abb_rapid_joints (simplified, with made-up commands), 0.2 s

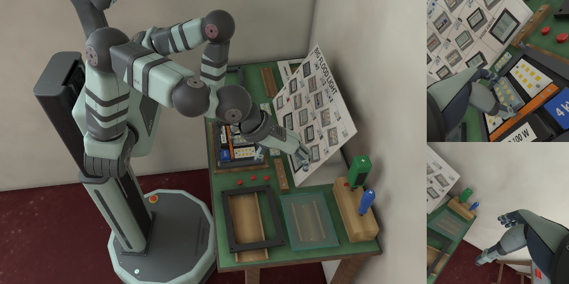R joints 170 -14 -36 98 -43 -35 11, 496 -265 1223, 0 0 -100, 100 0 0, 81, tips 13 -10 103, 18 89 104, 3 90 105, -11 90 102. L joints 122 -10 26 134 44 38 49, 391 131 821, -1 -1 -100, -98 -20 2, 67, tips 13 1 104, 20 -78 105, 6 -78 105, -8 -35 50. Torso joints 713. Base. Camera 450 -748 1869, -12 63 -77, 99 10 -8
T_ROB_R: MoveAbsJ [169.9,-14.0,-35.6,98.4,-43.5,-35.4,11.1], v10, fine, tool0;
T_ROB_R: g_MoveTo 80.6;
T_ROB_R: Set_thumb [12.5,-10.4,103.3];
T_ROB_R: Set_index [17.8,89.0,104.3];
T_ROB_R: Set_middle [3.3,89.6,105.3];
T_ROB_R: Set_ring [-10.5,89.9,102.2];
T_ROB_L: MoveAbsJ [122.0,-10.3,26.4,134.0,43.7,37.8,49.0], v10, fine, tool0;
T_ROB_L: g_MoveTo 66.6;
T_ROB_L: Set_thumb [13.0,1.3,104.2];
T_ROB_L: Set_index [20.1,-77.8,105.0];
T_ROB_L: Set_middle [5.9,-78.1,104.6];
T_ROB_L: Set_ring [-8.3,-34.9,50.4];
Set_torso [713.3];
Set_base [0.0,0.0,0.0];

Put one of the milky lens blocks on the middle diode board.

T_ROB_L: MoveAbsJ [123.3,-8.1,26.5,134.3,41.6,36.3,45.2], v50, fine, tool0;
T_ROB_L: g_MoveTo 51.3;
T_ROB_L: Set_thumb [12.6,-5.4,104.9];
T_ROB_L: Set_index [19.8,-74.4,105.6];
T_ROB_L: Set_middle [5.9,-75.5,104.6];
T_ROB_L: Set_ring [-8.3,-35.0,50.3];
Set_base [0.1,0.0,0.0];
